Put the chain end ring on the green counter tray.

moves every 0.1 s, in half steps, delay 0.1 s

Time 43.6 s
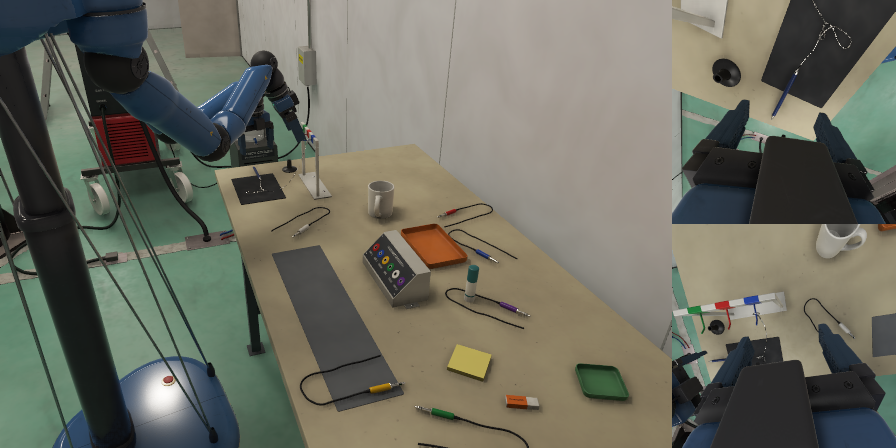C530 R470655654535593512532500405094e421629578 L431690700500600500413500452094e378647644

R487492543 L491502520500530500500
R492494528502500498500 L494502515500526500500
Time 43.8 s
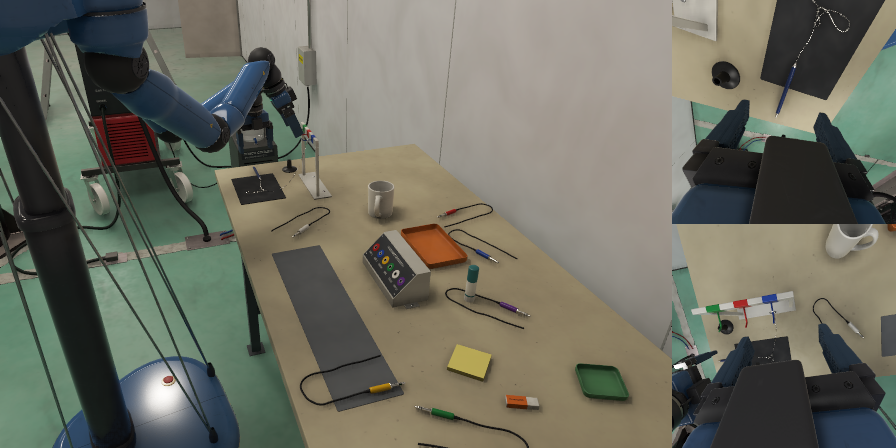C530 R468654660536592513532500405094e420626581 L430690703500600500407500462094e378646645

R496496515 L497500507502516500500
L498498502
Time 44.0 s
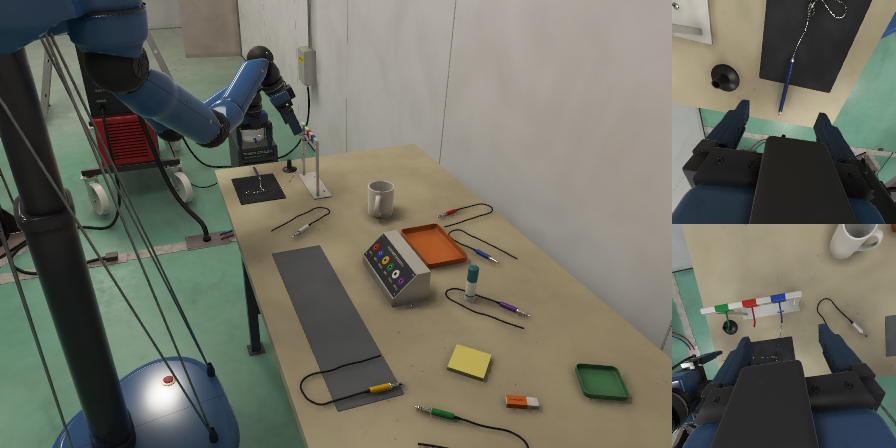C530 R468654661537592513532500405094e420625582 L430690704500600500405500469094e377646645

hold
hold
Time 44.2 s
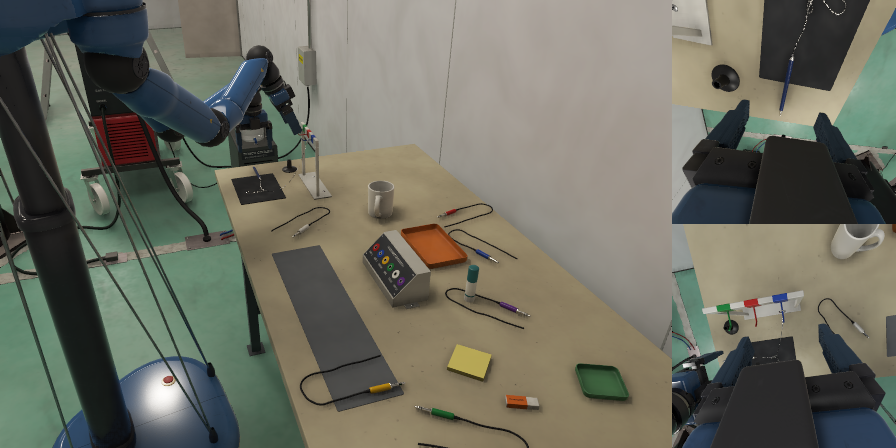C530 R467654661537592513532500405094e420625582 L430690704500600501405500469094e377646645

hold
R504506501500500500460 L500510498500500500460
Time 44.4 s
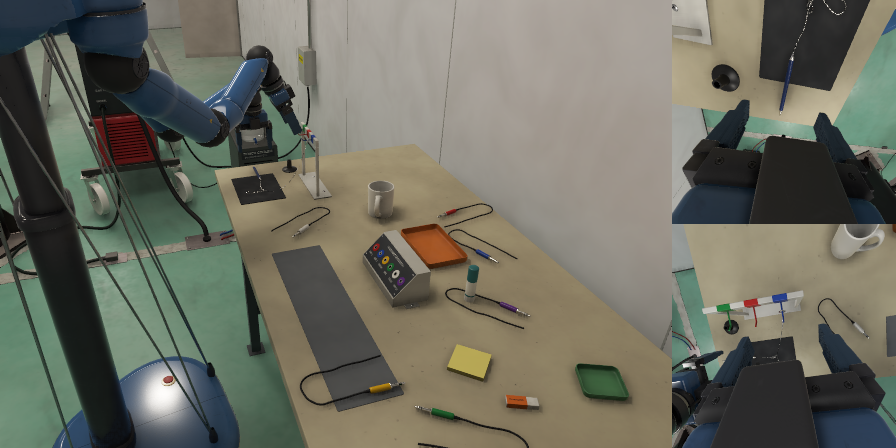C530 R468654661537592513532500405094e420625582 L430690704500600501405500469094e377646645

R511514504500500500460 L500524498498500500460
R521526507500502500460 L499546496498500500460
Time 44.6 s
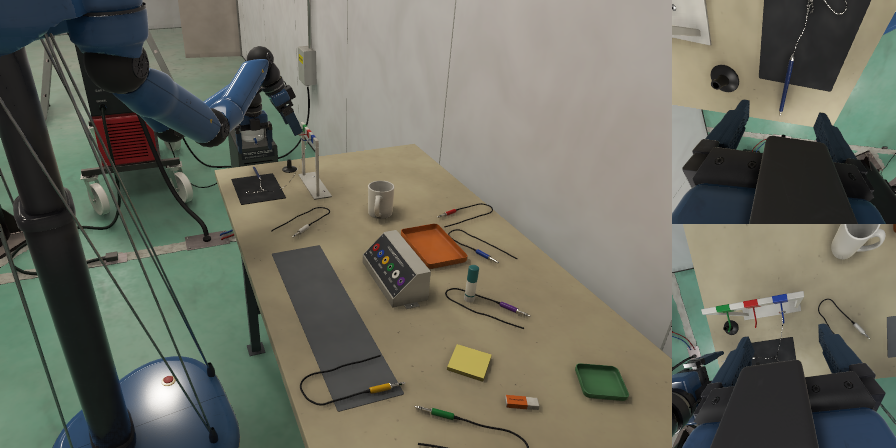C530 R468655662537592513532500405094e420625582 L430692704500600500405500469094e377646645

R528536510 L499562496
R528536508 L499562494500500498460
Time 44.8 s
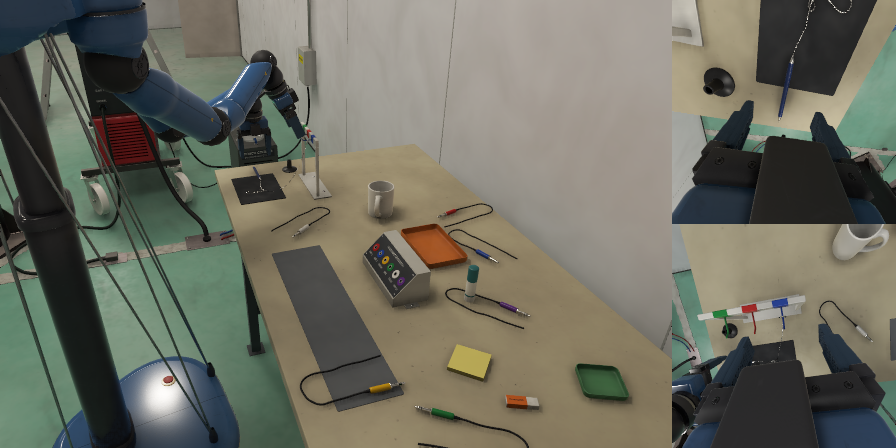C530 R472660663537592512531500405094e422623583 L430699703499600499405499469069e377647644

R521530505 L499552496500500498473
R513524504 L500538498
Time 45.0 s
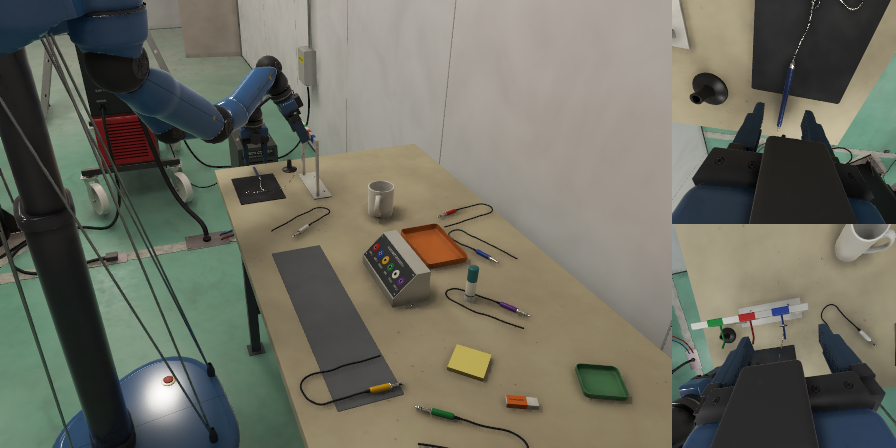C530 R474663664537592513532501405082e423622583 L430706703500600499405500469054e376647644

R511522502498500500460 L500530498
R517530493496502499467 L500526498
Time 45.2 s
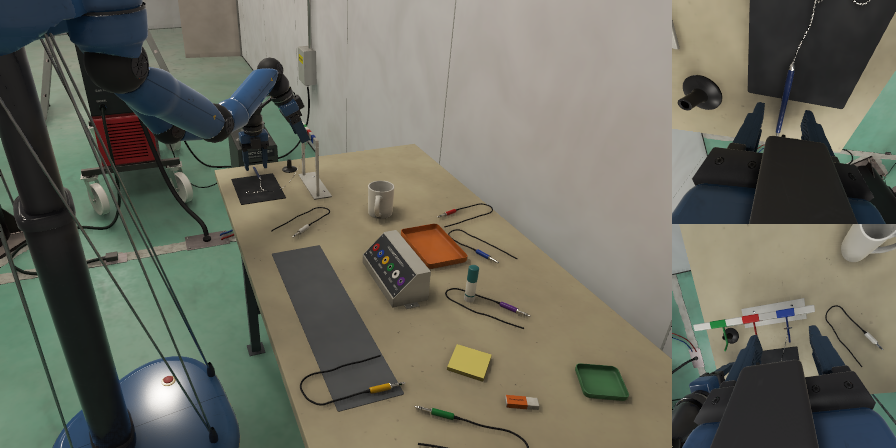C530 R473663667536592515533503406055e423621584 L429709703500600499405500469054e376647644

R522538486 L504524499
R514516496 L506514499
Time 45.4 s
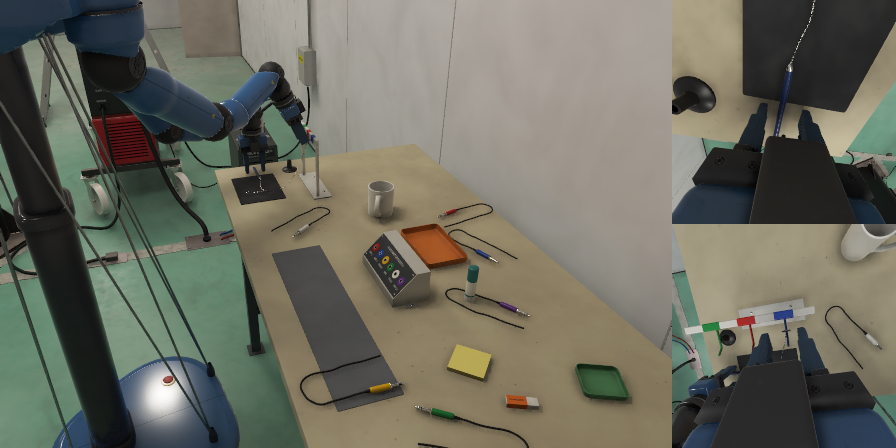C530 R476668665537592513532501405036e424622583 L429712703501600499405500469042e376648644

hold
R496498501
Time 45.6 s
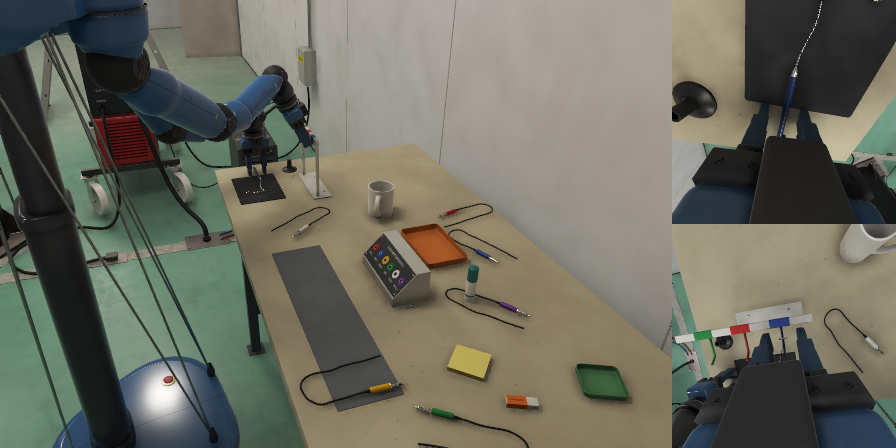C530 R478669664537592513532500405036e424621583 L431713702500600499405500469042e376647644

hold
hold
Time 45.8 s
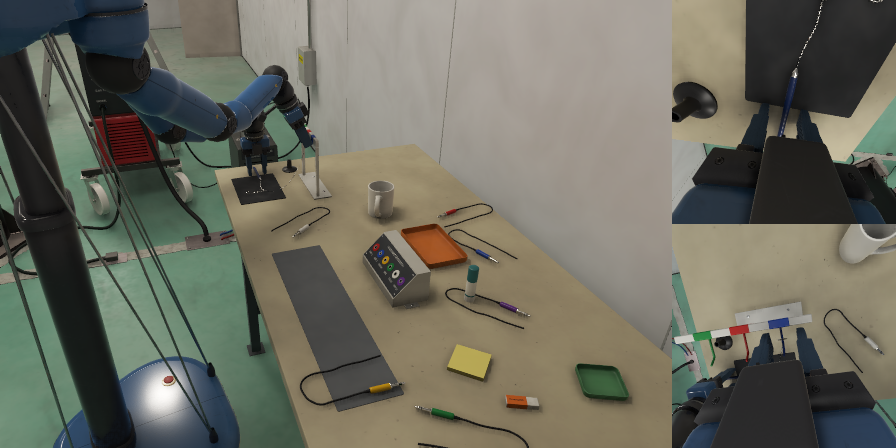C530 R477668665537592513532500405036e424621583 L430712703500600499405500469042e376647644

hold
R502500500500500500473 L502500498500500500460
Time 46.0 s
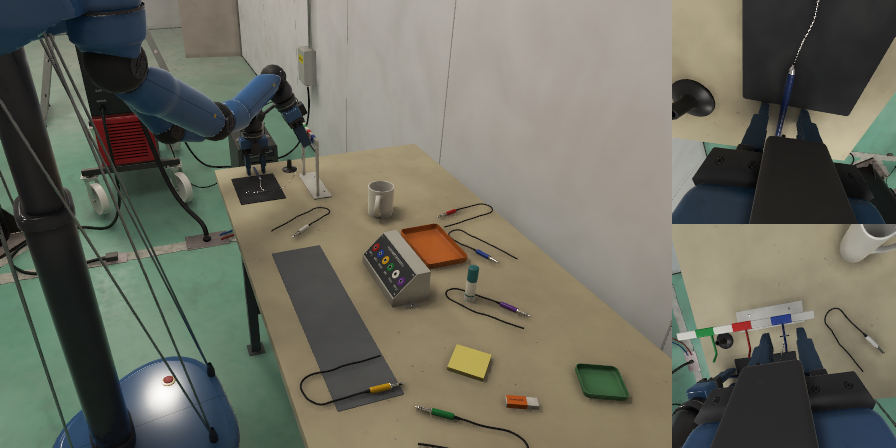C530 R476668665537592513532500405036e424621584 L429712703500600499405500469042e376647644

R500500502 L499500496500500500460
L496500499500500500460
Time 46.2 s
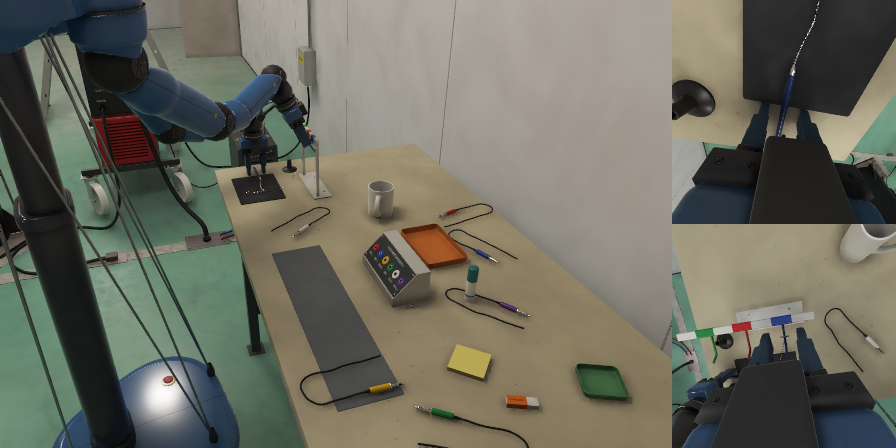C530 R476668665537592513532500405036e424621584 L430713702500600499405500469038e376648643

L496498501500500500462
R494496499 L498492500
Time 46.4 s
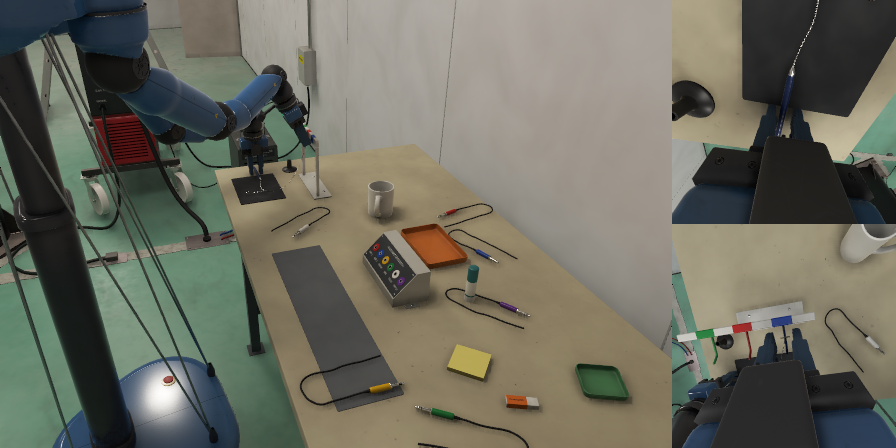C530 R476668665537592513532500405018e424621584 L429713702500600499405500469016e376648643

R491494497 L500486498
R489494496 L500480498
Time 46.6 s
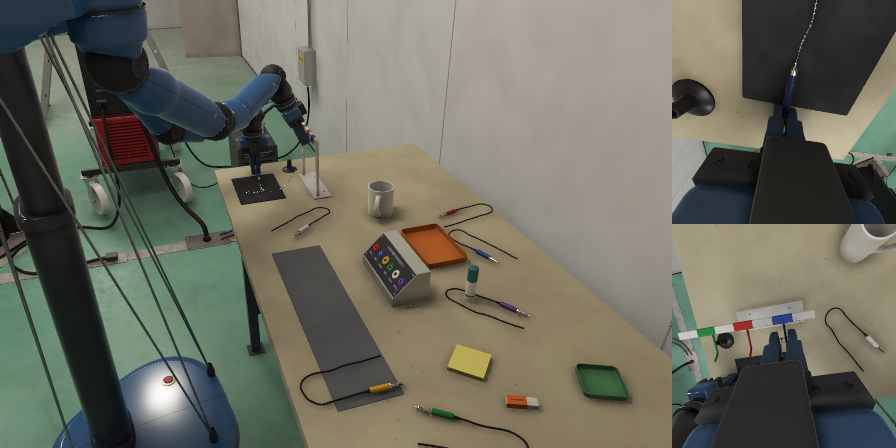C530 R475668665537592512532500405012e424621584 L429711702500600499405500469008e375648643

R487494496 L500476500
R485492494 L500474498
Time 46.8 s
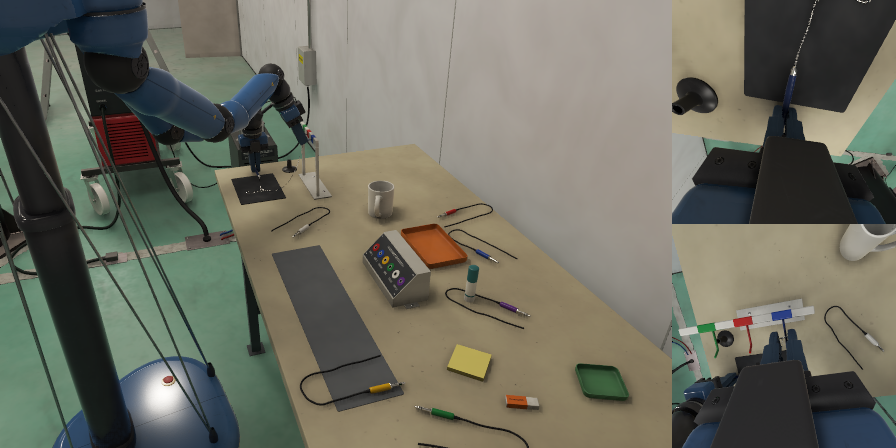C530 R474667664537592513532500405012e423622583 L429708702500600499405500469008e375648643

R485488496 L502474498
R485484496 L501474496502498498500
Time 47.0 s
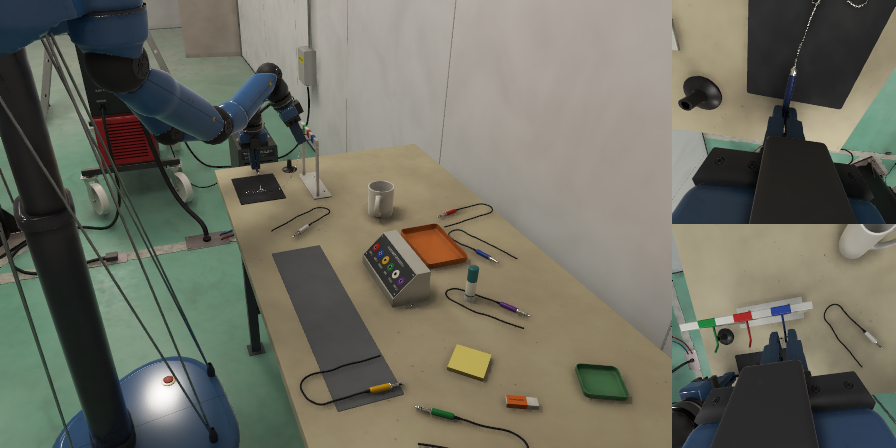C530 R472666664537592513532500405012e422623583 L429706702500600499405500469008e375648643

R483480493 L503470493503496495500
R476472490 L506462487502492489500
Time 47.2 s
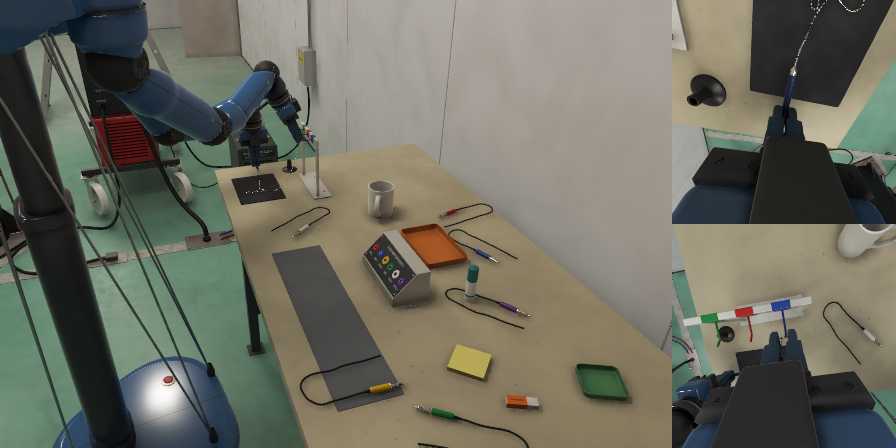C530 R471664663537592513532500405012e421624582 L430702701502600501405502467008e375649642

R474464480 L509452482505490483500
R488466453500498498500 L511446480507488481500
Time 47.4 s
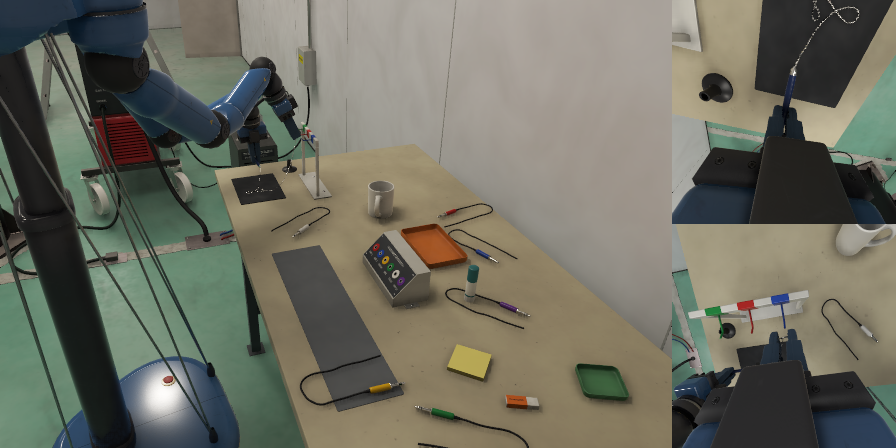C530 R468661662537592513532500405012e420625582 L430699700507600502407507465008e374649641

R508474426501496496500 L513444478505488479500
R522482407501496496500 L512444476505488479500
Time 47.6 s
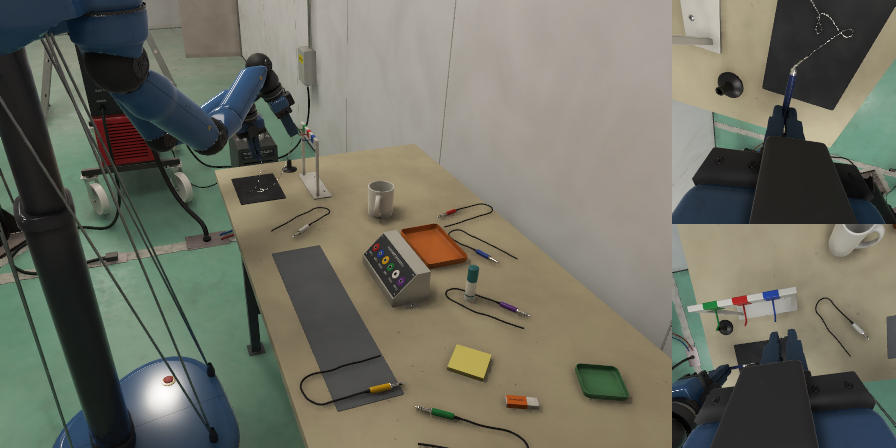C530 R468657654539591514533501406012e419632575 L432691697516598506410517460008e370652637

R530486400501496496500 L512444474507488479500
R532488398501496494500 L514444475507486479500
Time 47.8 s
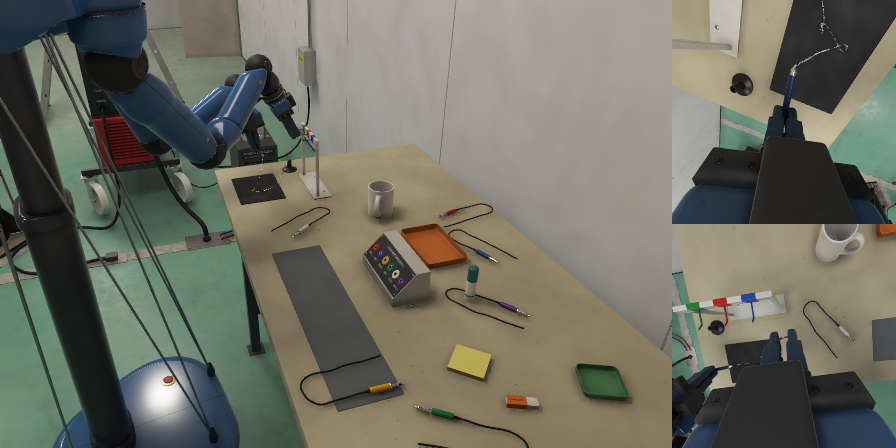C530 R471655643540590516535501406012e419638568 L433685695524597510414526456008e367653634

R532488398501496494500 L514446475507486481500
R532486398501496494500 L512446474505488481500
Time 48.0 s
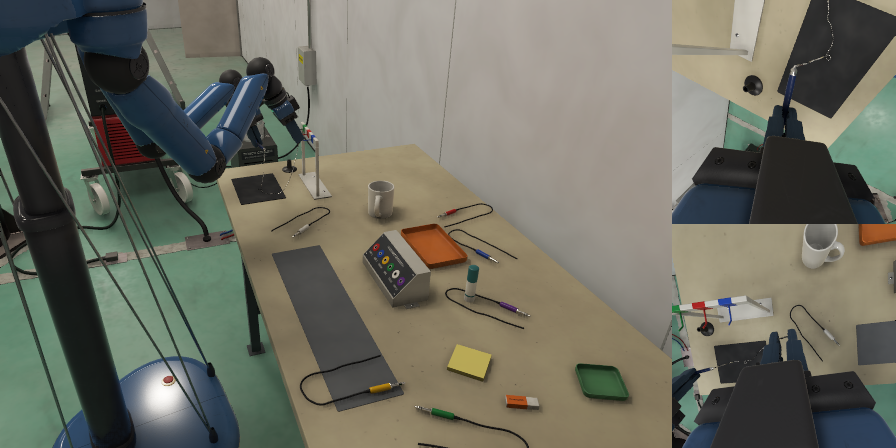C530 R475654632542589518537501407012e419643561 L435678692531594514419533452008e366654631

R532486398501496494500 L512444472505490481500
R532486398501496494500 L513442468504492485500
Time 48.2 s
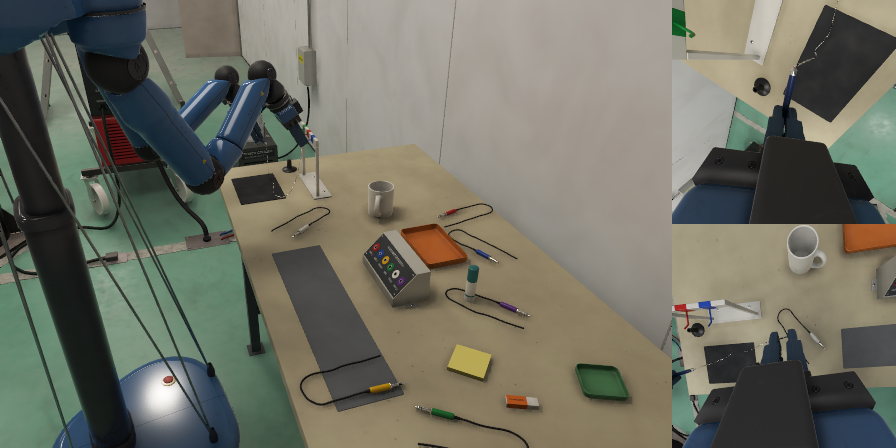C530 R478652620543588519539501408012e419647554 L436672689537591517423540450008e364655629

R532486398501496494500 L514440463504492487500
R532486400501496494500 L516440459504494489500
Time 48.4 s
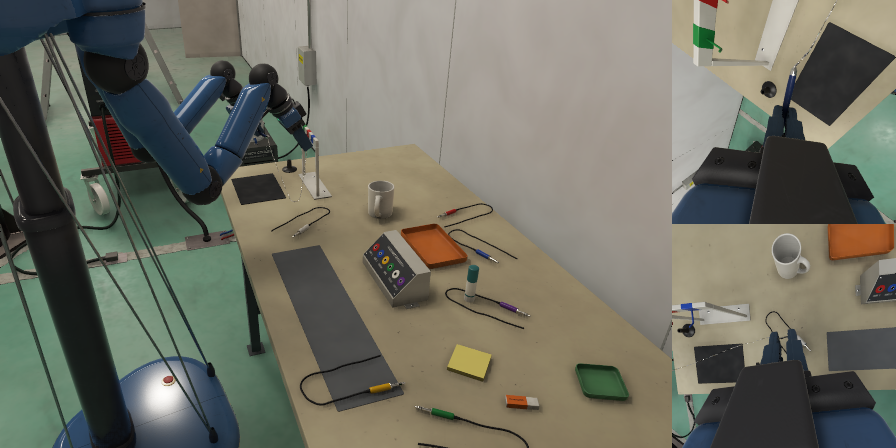C530 R482650609545587521540501408012e419650547 L438666685541589520427545448008e364656627

R532486398501496494500 L515438457502494489500
R530486398501496494500 L515440457502494489500
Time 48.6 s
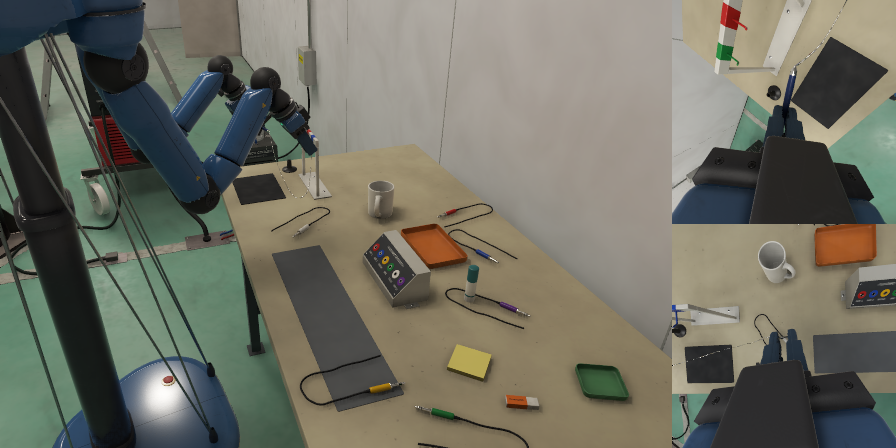C530 R485649598547586522542501409012e418652541 L440659680544587522430548447008e365656626

R529486402501496494500 L514444459502494489500
R528486408501496494500 L512452464502494489500
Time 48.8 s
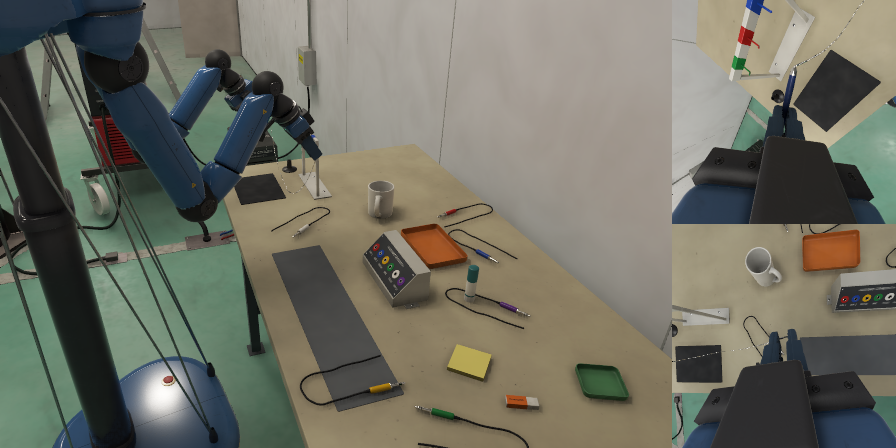C530 R488647587548584524544500410012e418654535 L441652675547585524434552446008e366655625

R525486419501496496500 L510460472503496491500
R517490443501498496500 L507474483501498496500
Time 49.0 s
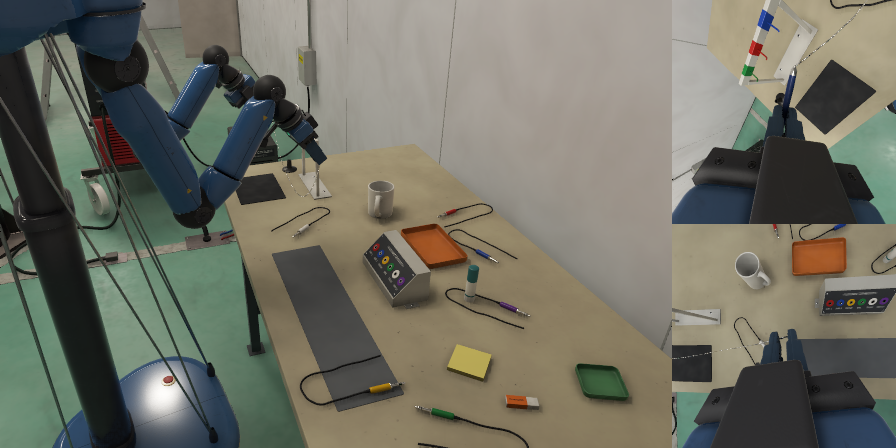C530 R491646577549583525545500411012e418655531 L442648672549583526436555445008e367655625

R511496466 L504484489500498498500
R506498485 L501492496
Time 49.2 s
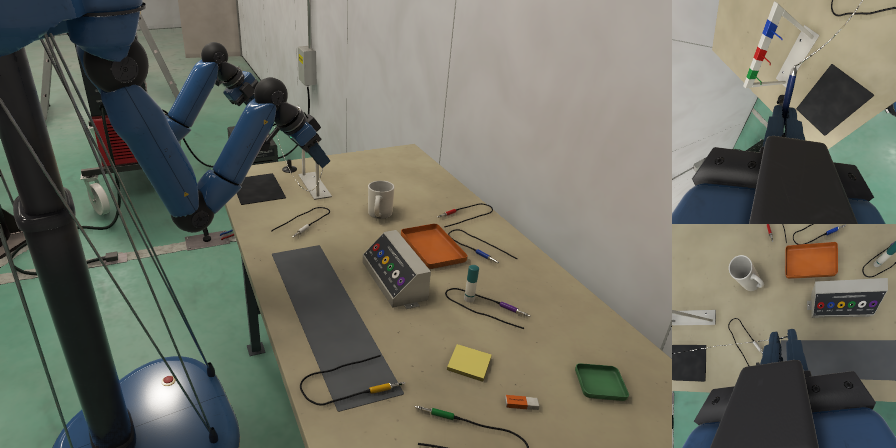C530 R493645573550583526545500411012e417655529 L443646670550583526437555445008e367655625

L500498500
hold
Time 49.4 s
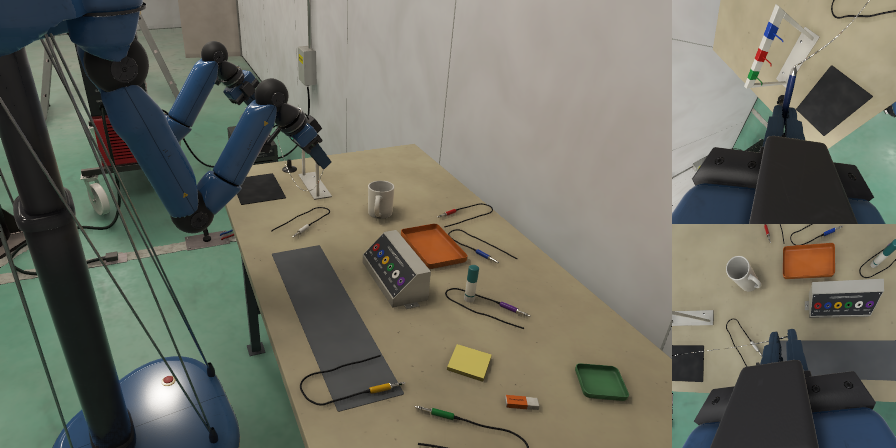C530 R493645573550583525545500411012e417655529 L443646670550583526437555445008e368655625

hold
hold
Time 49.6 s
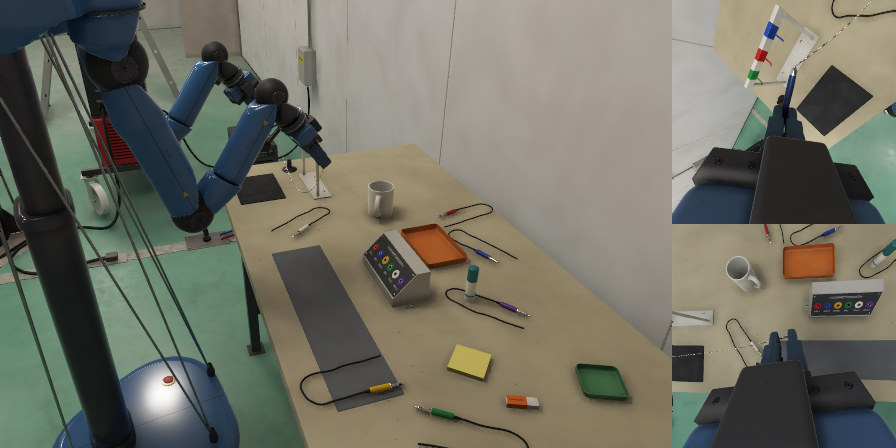C530 R493645573550583525545500411012e417655529 L443646670550583526437555445008e368655625

hold
hold
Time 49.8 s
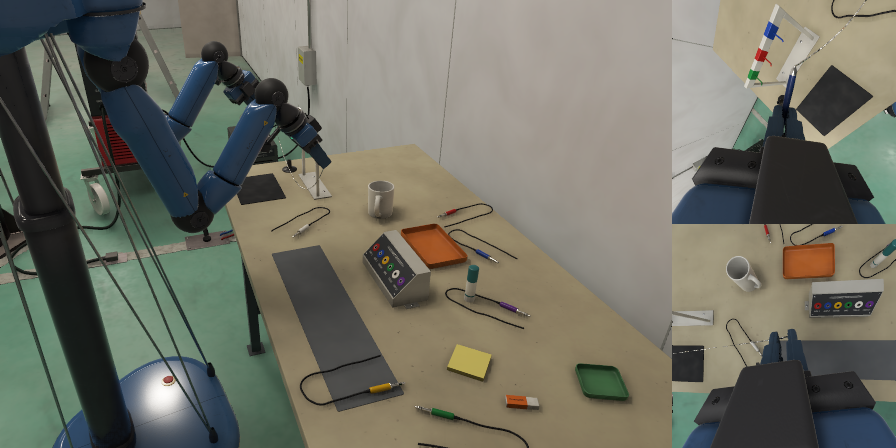C530 R493645573550583525545500411012e417655529 L443646670550583526437555445008e368655625

hold
hold
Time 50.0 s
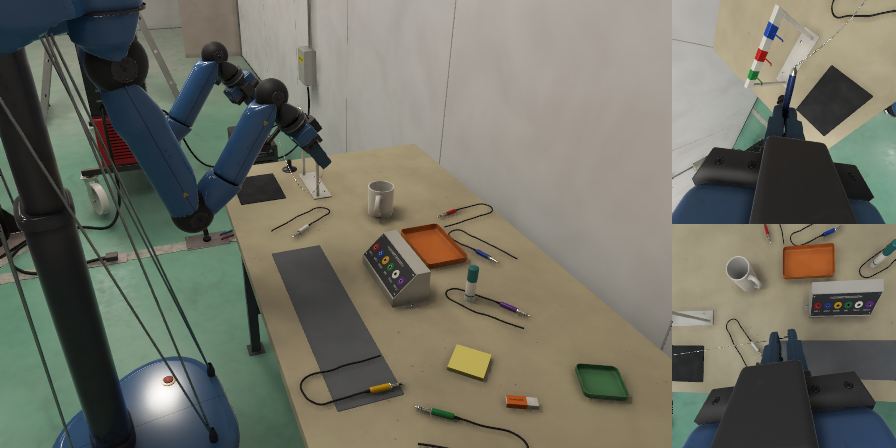C530 R493645573550583525545500411012e417655529 L443646670550583526437555445008e368655625

hold
hold
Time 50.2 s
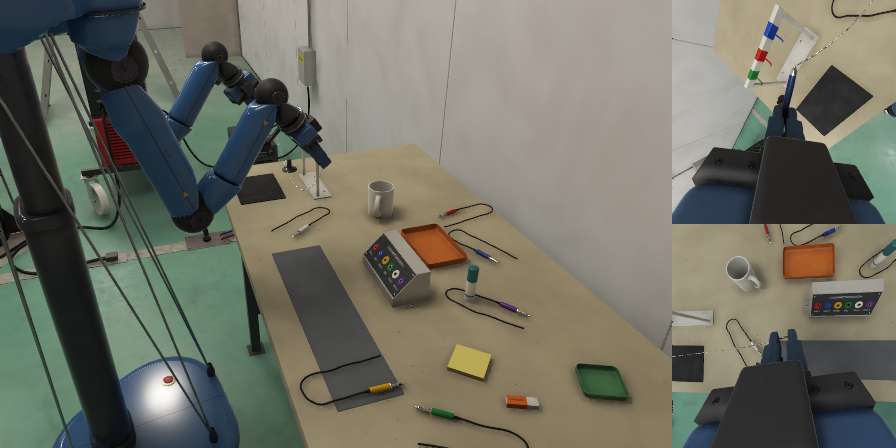C530 R493645573550583525545500411012e417655529 L443646670550583526437555445008e368655625

hold
hold
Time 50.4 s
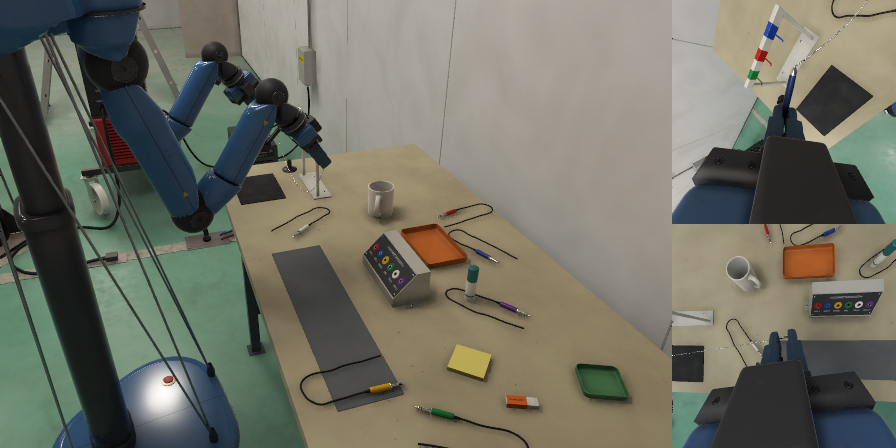C530 R493645573550583525545500411012e417655529 L443646670550583526437555445008e368655625

hold
hold
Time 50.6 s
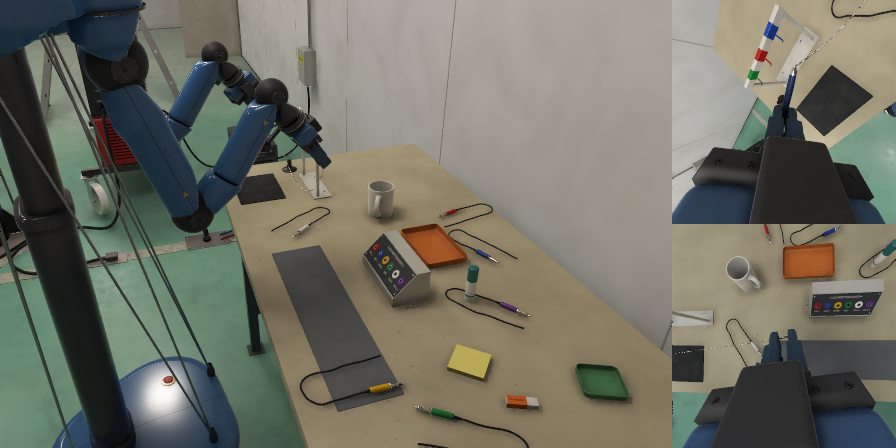C530 R493645573550583525545500411012e417655529 L443646670550583526437555445008e368655625

hold
hold
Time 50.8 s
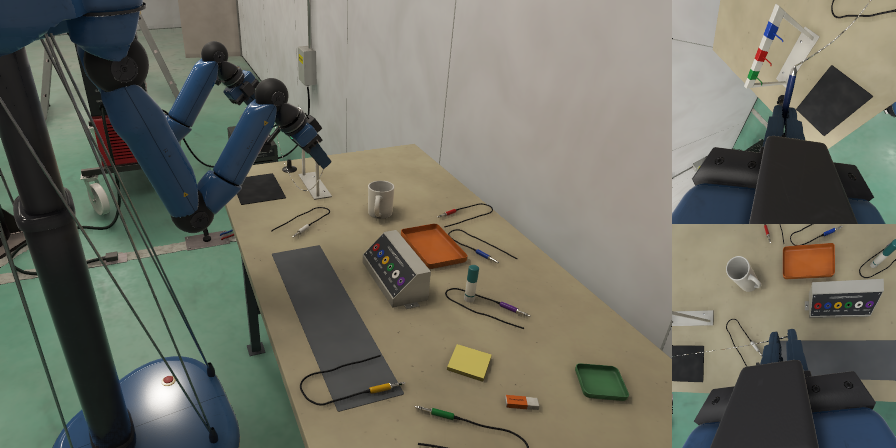C530 R493645573550583525545500411012e417655529 L443646670550583526437555445008e368655625

hold
hold
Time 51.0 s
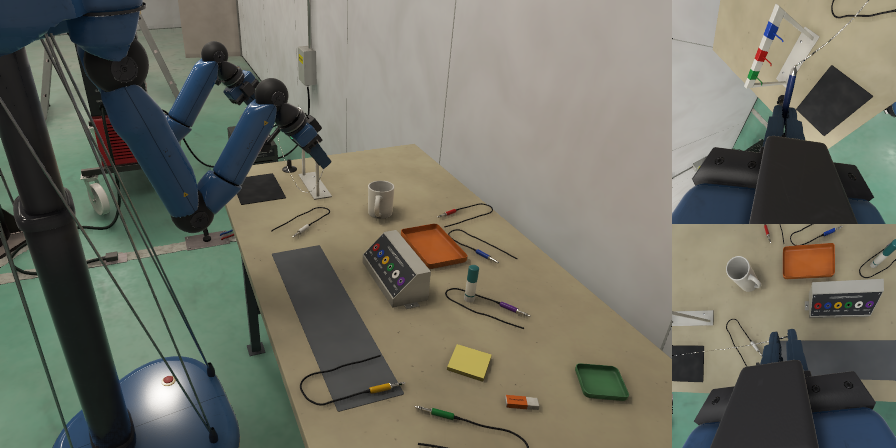C530 R493645573550583525545500411012e417655529 L443646670550583526437555445008e368655625

hold
hold
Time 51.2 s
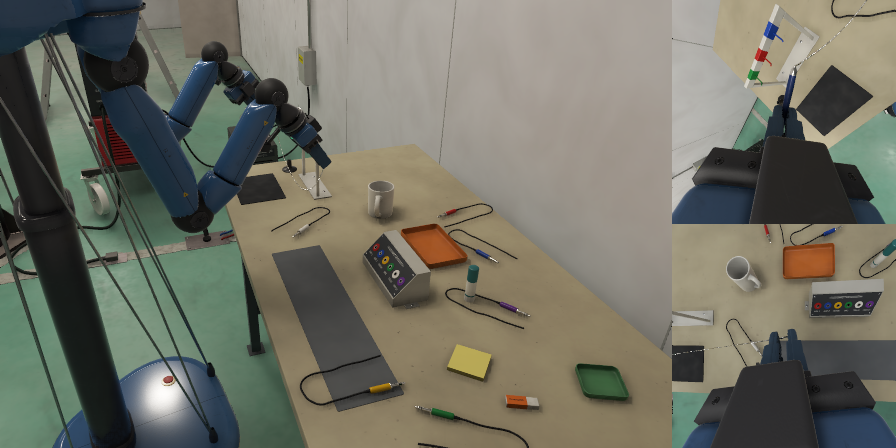C530 R493645573550583525545500411012e417655529 L443646670550583526437555445008e368655625

B501496500
B501490500
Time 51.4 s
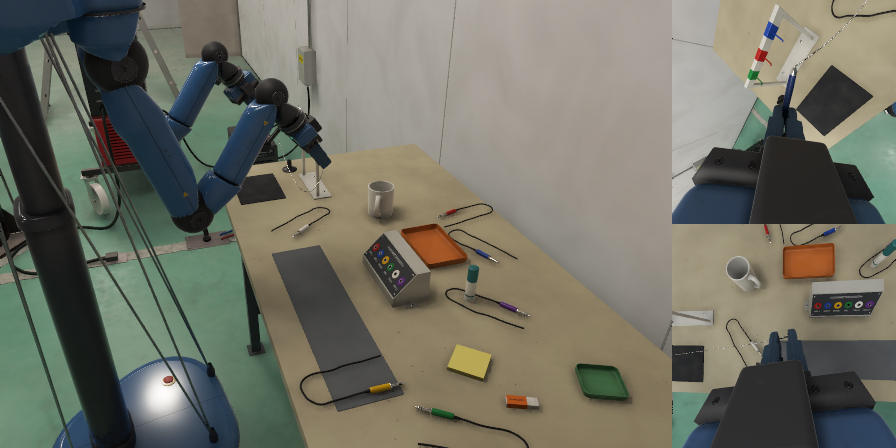C530 R493645573550583525545500411012e418655528 L443646670550583526437555445008e368655624

B502483500
R503502493 B503477500
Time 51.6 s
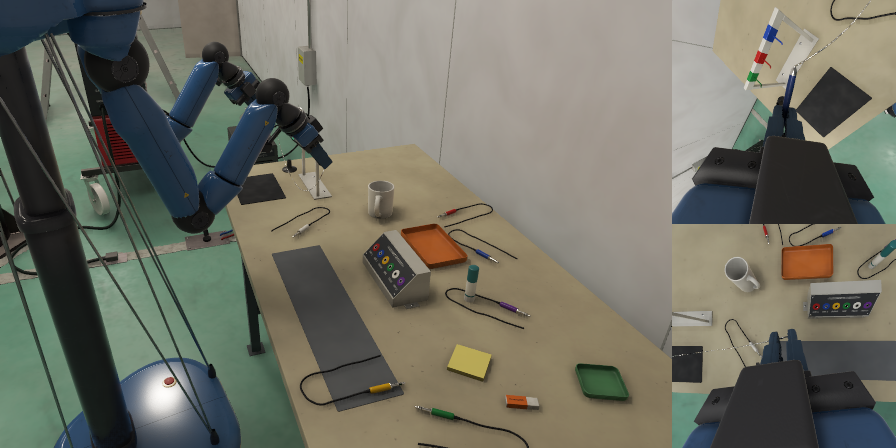C530 R495645570550583525545499411012e420655526 L445646668550583526438555445008e370655622

B503471500
B503465500
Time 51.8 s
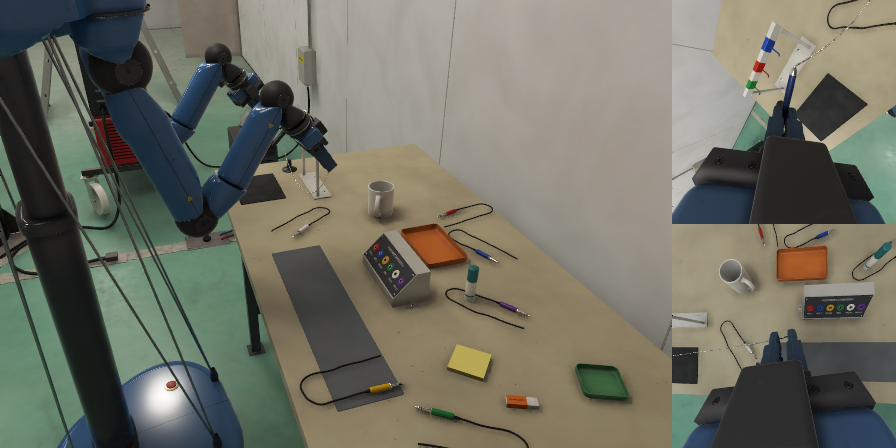C530 R498645565550583525545500411012e423655520 L448646662550583526437555445008e373655616

B505460500
B506455501
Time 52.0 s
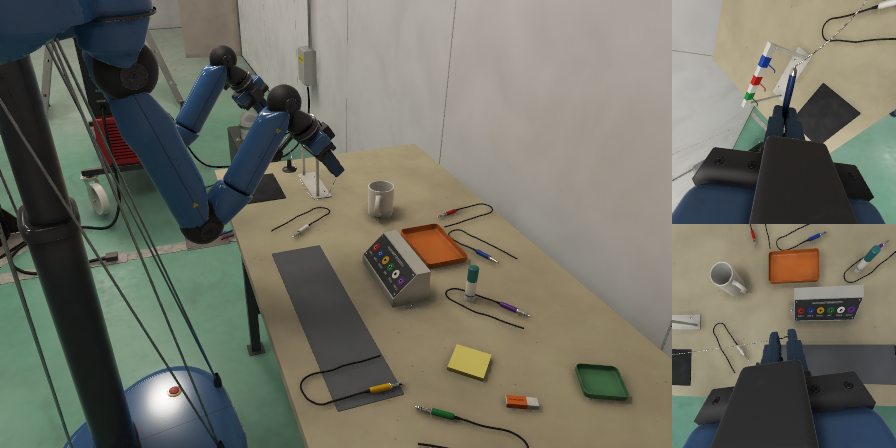C530 R503645557550583525545500411012e428655513 L453646655550583526437555445008e378655609

B505450501
B505446500
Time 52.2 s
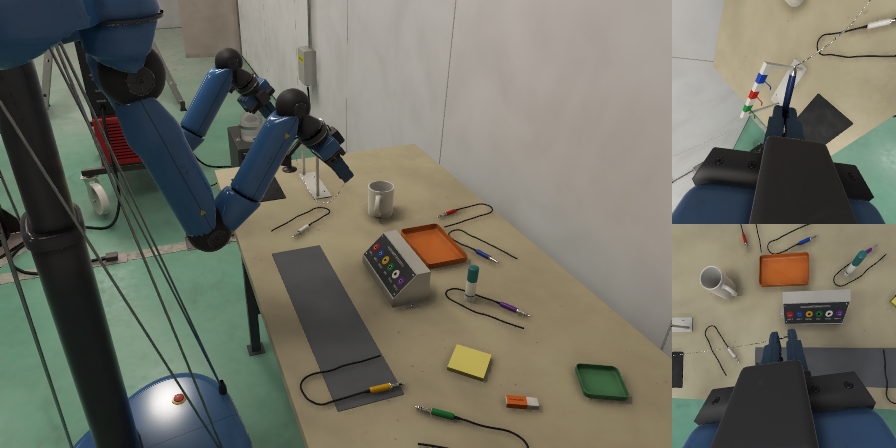C530 R509645548550583525545500411012e434655504 L459646646550583526438555445008e384655600

B506443500
B507440500
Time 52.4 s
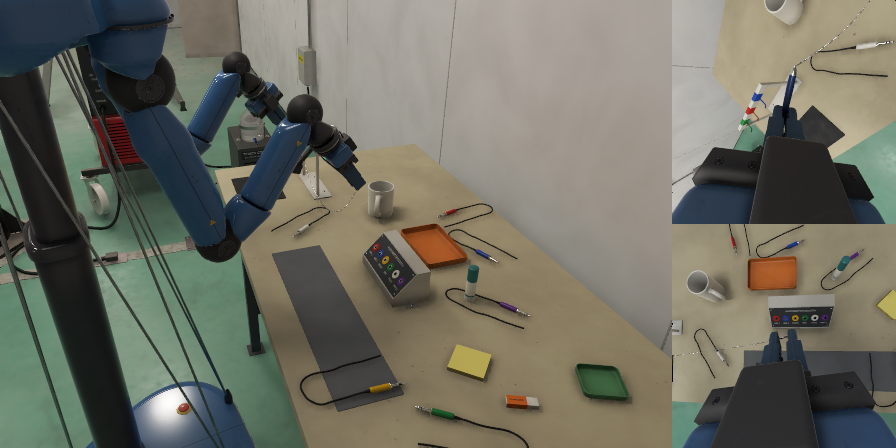C530 R516645537550583525545500411012e441655493 L466646635550583526437555445008e391655589

B507437500
B508435500
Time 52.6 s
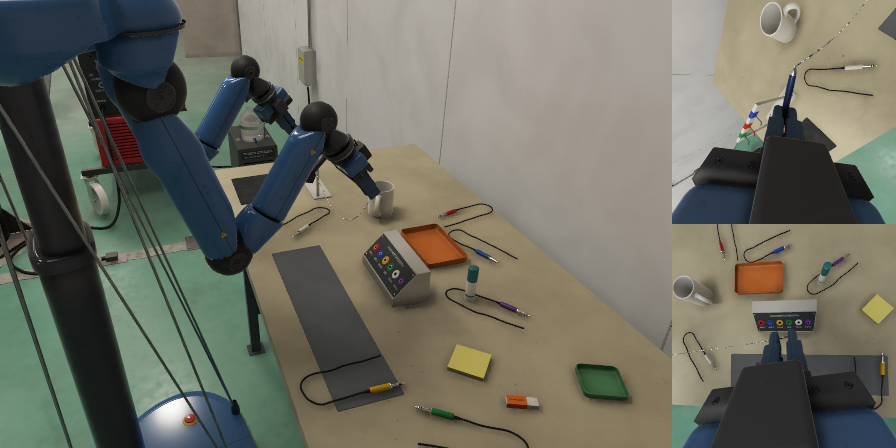C530 R524645525550583525545500411012e449655481 L474646623550583526437555445008e399655577

B508433500
B507433500
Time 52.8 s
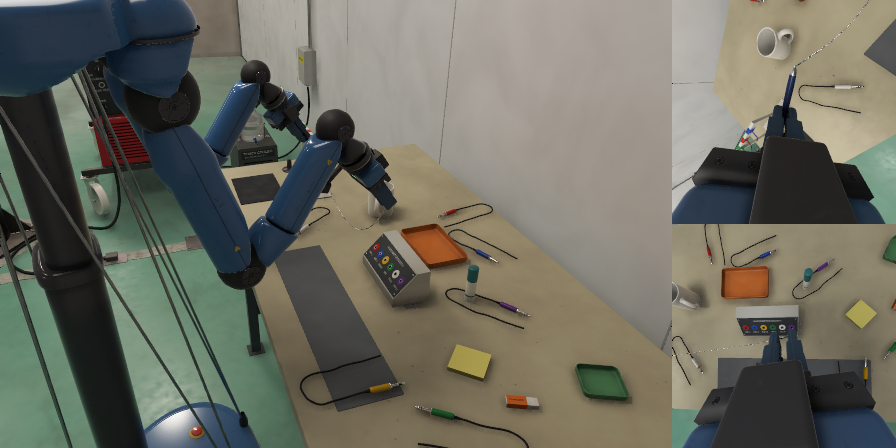C530 R533645513550583525545500411012e457655469 L483646611550583526437555445008e407655565

B507433501
B508433501
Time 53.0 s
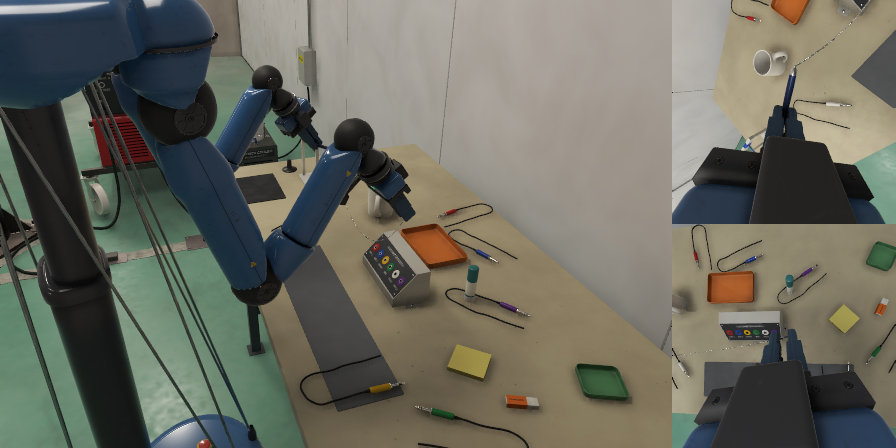C530 R541645501550583526545500411012e465655457 L491646598549583526437555445008e416655553

B508434500
B507436500
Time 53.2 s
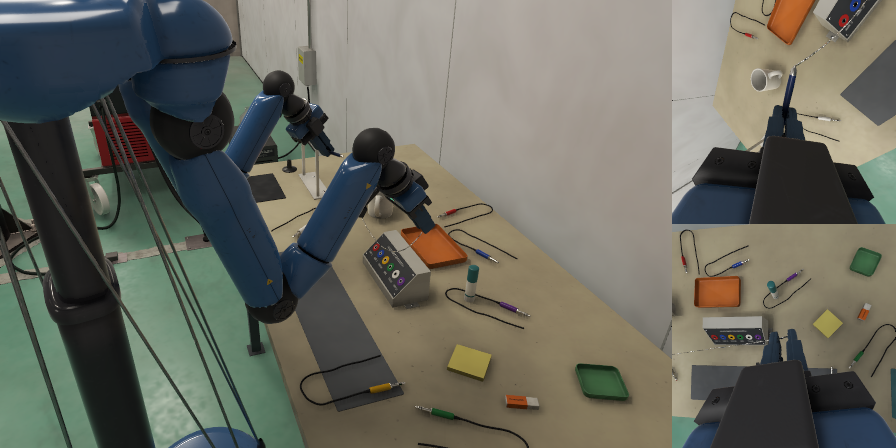C530 R549645488550583526545500411012e474655444 L499646586550583527438555445008e424655540

B506438500
B506441500
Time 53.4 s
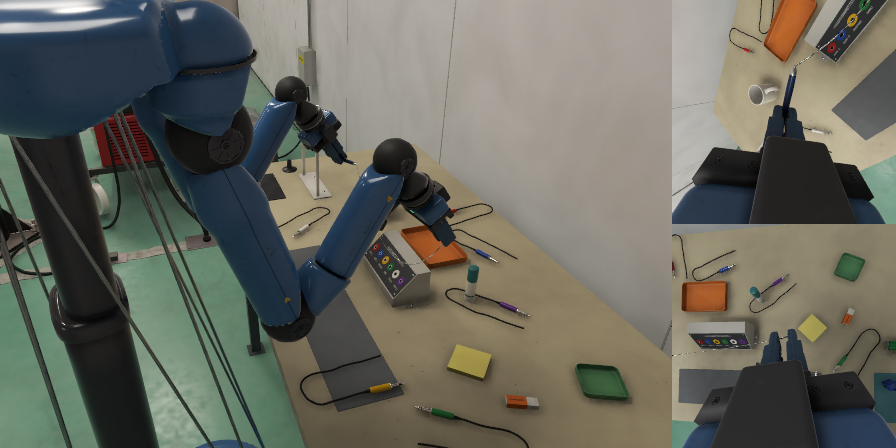C530 R557645477550583526546500411012e481655432 L507646574549583527438555445008e432655528

B506445500
B506449500
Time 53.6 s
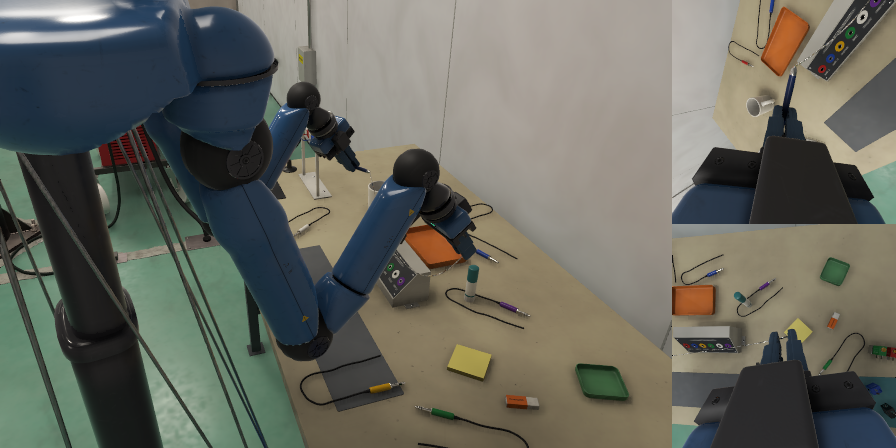C530 R564645466550583526546500411012e488655422 L514646563549583527438555445008e438655518

B506453500
B505458500
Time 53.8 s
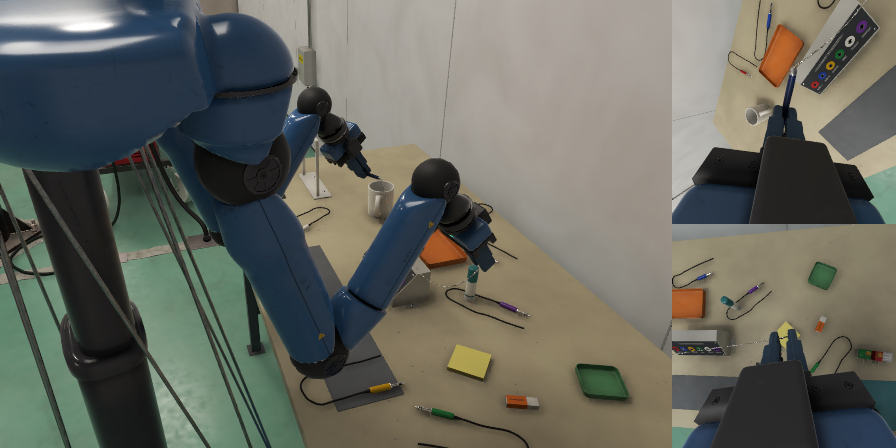C530 R570645457550583526546500411012e494655413 L520646554550583527438555445008e445655509

B504463500
B503468500
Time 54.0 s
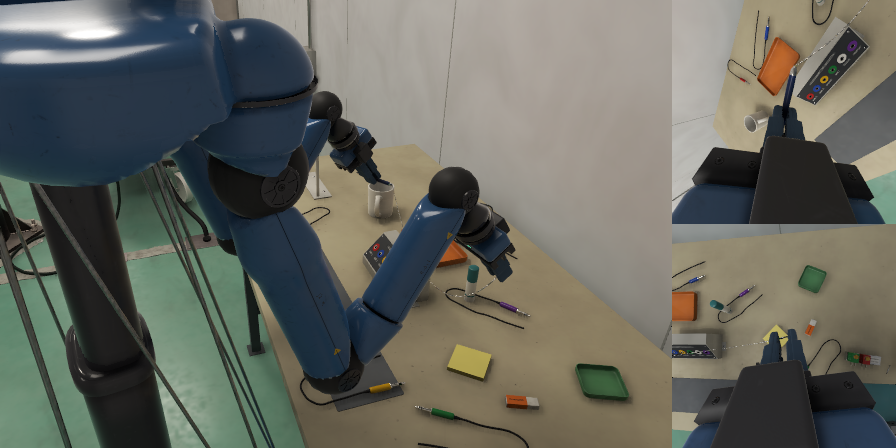C530 R575645450550583526546500411012e499655406 L525646548549583527437555445008e449655502

B503474500
B502480500
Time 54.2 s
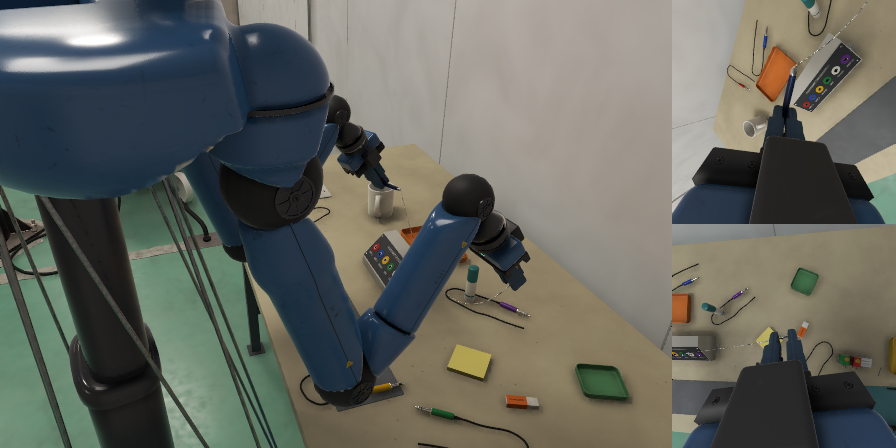C530 R578645445550583526546500411012e502655401 L528646542549583527437555445008e453655497

B502487500
B501493500
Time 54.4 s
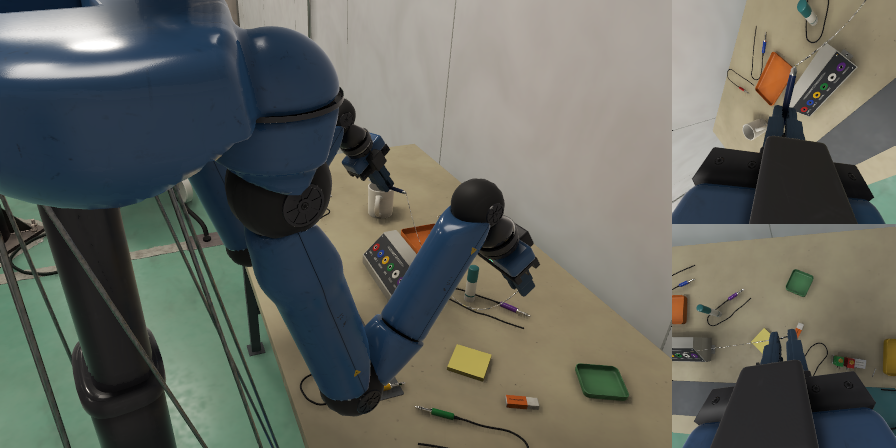C530 R580645442550583526546500411012e504655398 L530646539549583527438555445008e454655494

hold
hold
